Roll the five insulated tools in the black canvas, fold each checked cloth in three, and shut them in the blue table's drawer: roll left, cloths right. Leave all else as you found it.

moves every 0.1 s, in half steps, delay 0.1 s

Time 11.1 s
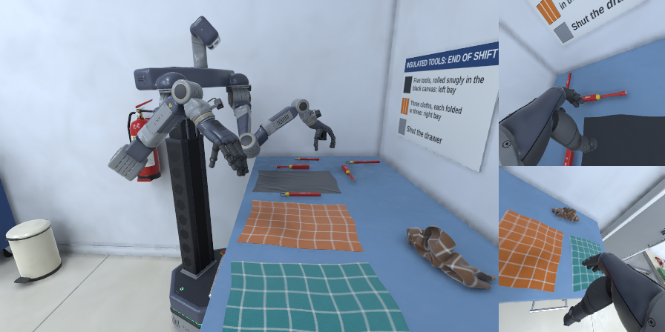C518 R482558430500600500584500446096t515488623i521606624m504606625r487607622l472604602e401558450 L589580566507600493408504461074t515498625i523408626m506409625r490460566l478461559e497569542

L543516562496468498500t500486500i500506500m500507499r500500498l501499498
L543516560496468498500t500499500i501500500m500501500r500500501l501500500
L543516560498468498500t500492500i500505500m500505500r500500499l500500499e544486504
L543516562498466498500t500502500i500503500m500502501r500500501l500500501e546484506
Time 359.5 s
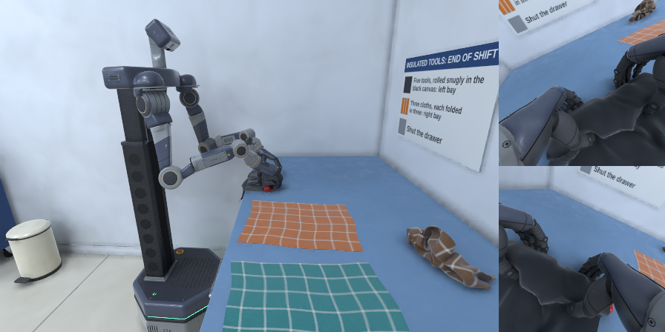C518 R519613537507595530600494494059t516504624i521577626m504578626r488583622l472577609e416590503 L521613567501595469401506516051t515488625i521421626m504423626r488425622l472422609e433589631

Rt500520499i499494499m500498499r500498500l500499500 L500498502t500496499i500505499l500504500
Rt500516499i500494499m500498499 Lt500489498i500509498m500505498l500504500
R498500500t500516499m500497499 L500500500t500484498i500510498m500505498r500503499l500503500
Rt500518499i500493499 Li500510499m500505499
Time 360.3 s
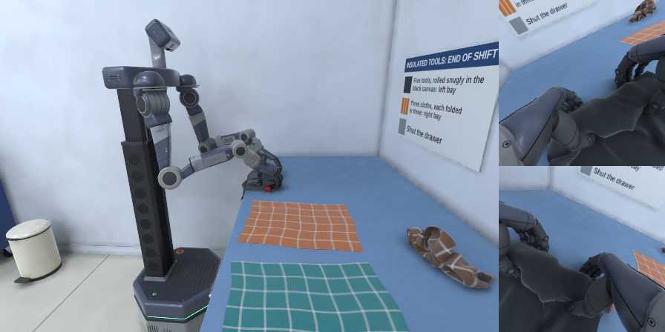C518 R518613537509595530600493495057t516508624i521578625m504581625r488584622l472577609e416590503 L522613567502595469402507516050t516488624i521422626m504424626r487427622l473428609e434589631

Rm500495499 Lt500484498i500511498r500503499
hold
Lr500502500
hold
Lt500483498m500505499
Rl500499500 L498498500498500498500r500502499
hold
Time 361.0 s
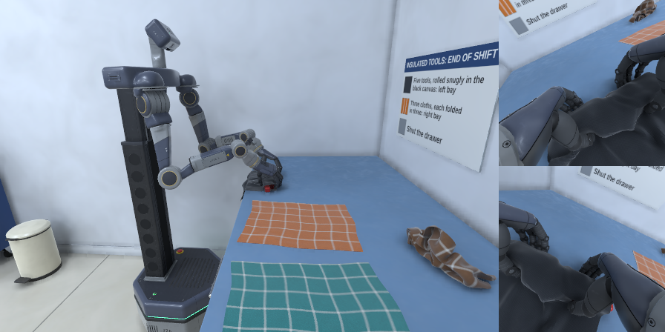C518 R518613537509595530600492495057t516508625i521578625m504581625r488584622l472576609e415590503 L522613567502595469402507516050t516488624i521422625m504425626r487427622l473429609e434589631

hold
hold
hold
Lr500501500
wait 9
R498500500t500519498i500492499 L498496500500500502500t500482498i500511499m500506499
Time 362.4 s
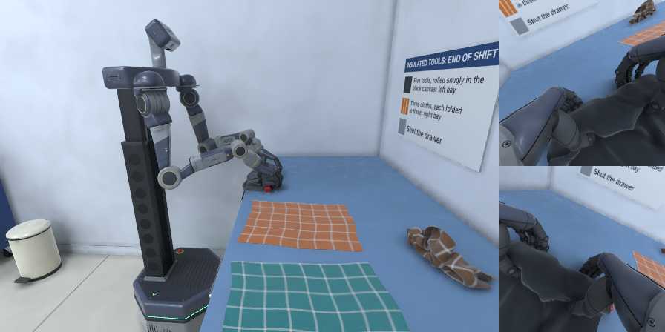C518 R518613537509595530600492495056t516508625i521577625m504581625r488584622l472576609e415590503 L522613567503595468402508516049t516488624i521422625m504425626r487427621l473429609e433590631

R500498500502500504500t500520498m500495499 L498494500502500504500t500481497i500512498m500506498r500502500
R500496500502500508500i500491499m500494499 L500492500502500506500t500480497
R502494500500502510500t501520498 L504492500500500508500l500501500
R504494500500502514500r500498500l500499500 L504490500500500512500i500513498r501503499
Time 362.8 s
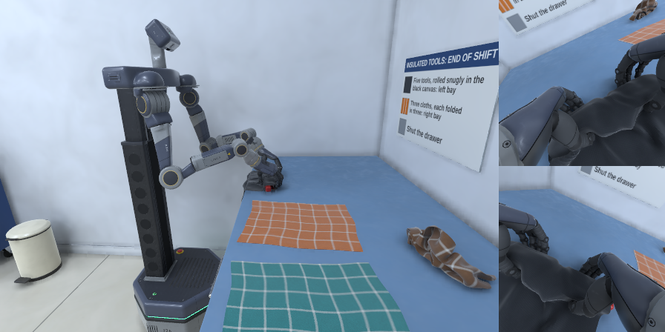C518 R519612537506595531600495495053t515510624i521574625m504581625r488585622l472576609e417590502 L522613567499595469401504515049t516487624i521422626m504425625r487428622l473429609e435589631

R504494500502500516500t501514499i500497500r500499500l500498500 L504488500502502514500
R506494500502500516500t500509500i500499501m500495500 L506488500502502514500
R508494500502500516500i500498500 L508486500500500514500r500502500
R508492500502500516500 L508486500500500514500
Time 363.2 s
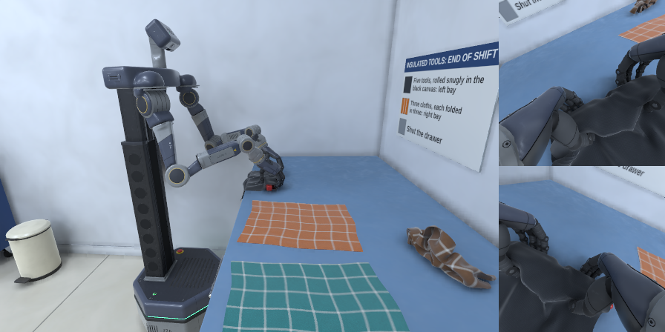C518 R520610537496595531600506495053t515509625i521574625m504580625r488585622l472574609e424587499 L523611567489595470402493516049t516487624i521422626m504425625r488428621l473429609e443586632

R510490500502500516500t501510499 L510486498502500514500
R512490500500500516500 L512488500502500514500
R514488500500500514500t501511499 L514488498500500514500m500506499r500502500
R516490500502500514500t501512499i499497500m501495499r500499500l501499500 L516488500500500514500i500514498r500502500l500501500
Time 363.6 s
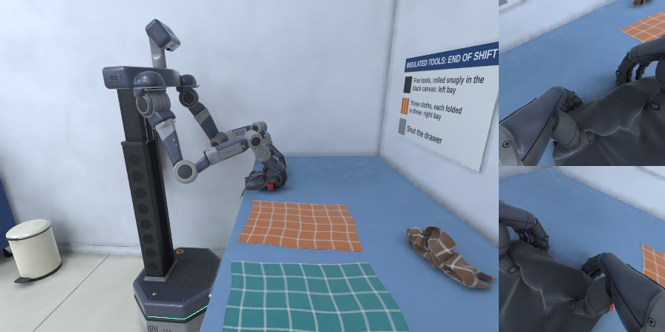C518 R522609536484593532598518495052t515510624i521573625m504580626r488584622l472574609e433583496 L526609567478593471403482515045t516484624i521422626m504426625r488429621l473429609e451582632

R518490498502500514500t501513499i499496500m501494499 L516488498502502514500t500483497m500506499
R516490498502500516500t501514499i500495499r500499500 L516490498502502514500r500502500
R516490498502502516500t502515499i500494499m500493499r500498500l500499500 L516490498500500514500
R518490498502502514500t502516498i500493499l500498500 L516490500500500514500r500502500l500501500
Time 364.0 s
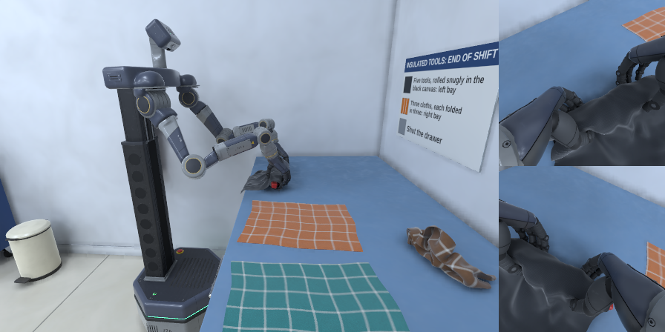C518 R526607536474590534595529495048t514513624i521573625m504579626r488583622l473573609e442578495 L530607566467590473406470515043t517483624i520422626m504427625r488431622l473430609e460577630

R518490498500500514500t502517498i500492499m500493499 L516488500502500512500
R518492498500500514500t502518497i500491498m500494498r500498499 L518490500502500512500i500514498r500502499
R518492498502500514500t502519497i499489498m500493499l500499500 L518492498500500514500t499484498
R516492498502500512500r500498500 L516492498500500512500
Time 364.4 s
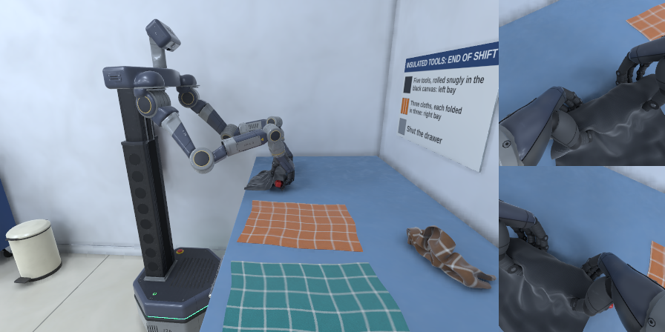C518 R530606536464587535592540495045t514514624i521574625m504575625r488581621l473572609e450571495 L534606566458587474410460515042t517483624i520423626m504428625r487433621l473431609e467571628

R514492500500500510500t503519497r500498500l500498500 L512492500500500508500t499483497m501505499r500501500
R508494500500500508500t503519497i500488498m500495499 L508494500500500506500i501515498m501506499l500501500
R504494500r500498500 L504494500500502504500
R502496500500502502500t503519497i500488498l500499500 Lm500506499r500501500l500501500
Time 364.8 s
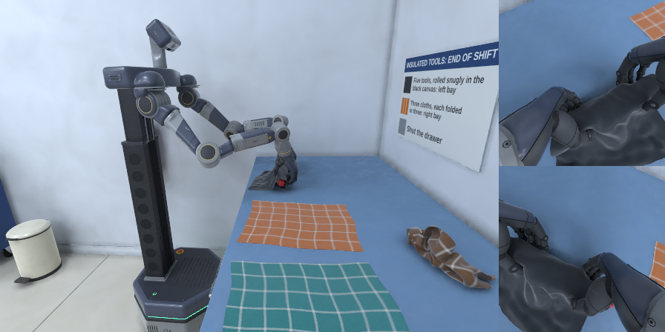C518 R533605535458584535589546496043t513515624i521574625m504572625r488579621l473571609e456566496 L536605565451584474413454514041t517481624i520423626m504428625r487433621l473431609e472565625

Rr500498500l500499500 L498496500500500500500t499483497i500515497r500501500l500501500
R498496500500500500500
Rt503520497r500498500 Lr500501500
hold
Ri500487498r500498500 Lr500502500
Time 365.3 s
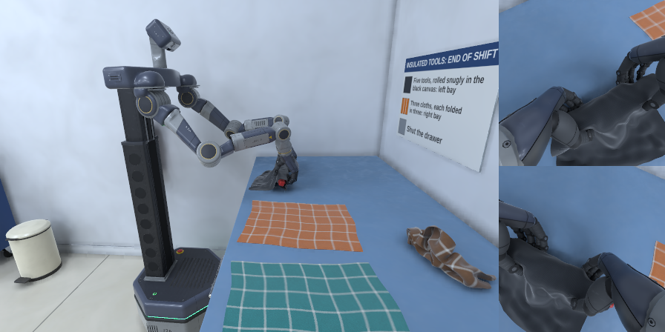C518 R533605535458583536588547496043t513515624i521574626m504572625r488576621l473571609e457565497 L537605565451583475413453514040t518481624i520424626m504429625r487434621l473432609e473565624

Rm500496499 Lm500506499
Rr500498500
Ll500501500
Rr500498500 Lr500502499
